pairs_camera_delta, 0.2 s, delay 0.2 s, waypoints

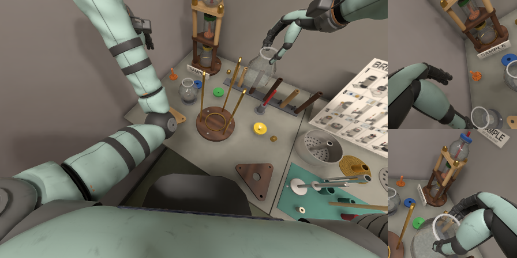R 204 -207 349, -24 43 87, -6 -90 42, 44, tips 13 10 105, 17 66 105, 3 66 105. L -155 -247 431, 1 47 88, -7 88 -47, 81, tips 13 10 103, 18 -89 104, 3 -89 105. Base. Head 4 55. Camera 1321, -1 -43 -90

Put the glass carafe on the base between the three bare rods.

R: position x=-47 y=+43 z=-25 rotation rx=-0.9 ry=-7.8 rz=-15.4 grip=-15 thumb thumb_x=+1 thumb_y=+17 thumb_z=-2 index index_x=+0 index_y=-10 index_z=-1 middle middle_x=+0 middle_y=-7 middle_z=-1 | L: position x=+0 y=+0 z=+1 | base forward=+0 left=+0 turn_left=+0.0
